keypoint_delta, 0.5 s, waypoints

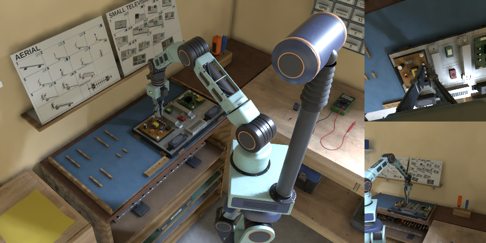R -99 1198 1371, 0 100 0, 66 0 75, 8. Base. Camera 1299, 1 68 74, 100 -1 0

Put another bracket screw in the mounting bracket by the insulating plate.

R492516564503499508493499496 B500500500
